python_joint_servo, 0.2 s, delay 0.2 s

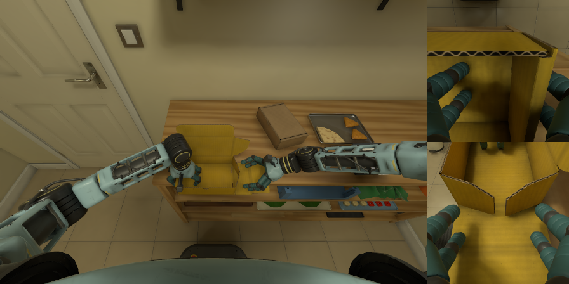R joints 83 52 -135 95 -1 32 142, 399 -133 896, 1 82 -58, 100 -1 0, 82, tips 18 -49 131, 19 49 131, -19 48 131, -19 -48 131. L joints 35 31 -63 105 43 -94 -30, 390 109 878, 1 3 -100, 0 100 3, 65, tips 18 43 131, 19 -39 130, -19 -40 131, -19 43 131. Torso joints 811. Base. Head 0 54. Camera 123 0 1501, 58 0 -81, 0 -100 0
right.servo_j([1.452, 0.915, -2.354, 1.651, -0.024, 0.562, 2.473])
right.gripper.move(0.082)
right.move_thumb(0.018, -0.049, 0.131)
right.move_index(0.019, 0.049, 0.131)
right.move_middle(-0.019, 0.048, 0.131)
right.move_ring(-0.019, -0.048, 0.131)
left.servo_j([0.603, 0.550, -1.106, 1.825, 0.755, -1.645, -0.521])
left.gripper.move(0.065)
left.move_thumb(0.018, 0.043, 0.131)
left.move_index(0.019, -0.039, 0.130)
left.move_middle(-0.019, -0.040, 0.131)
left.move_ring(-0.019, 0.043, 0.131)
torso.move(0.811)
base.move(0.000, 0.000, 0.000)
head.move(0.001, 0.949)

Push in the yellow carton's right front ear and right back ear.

right.servo_j([1.445, 0.885, -2.342, 1.658, -0.014, 0.532, 2.484])
right.gripper.move(0.052)
right.move_thumb(0.018, -0.034, 0.131)
right.move_index(0.019, 0.033, 0.131)
right.move_middle(-0.019, 0.033, 0.131)
right.move_ring(-0.019, -0.032, 0.131)
left.servo_j([0.605, 0.533, -1.123, 1.800, 0.736, -1.649, -0.516])
left.gripper.move(0.076)
left.move_index(0.019, -0.048, 0.131)
left.move_middle(-0.019, -0.047, 0.131)
torso.move(0.810)
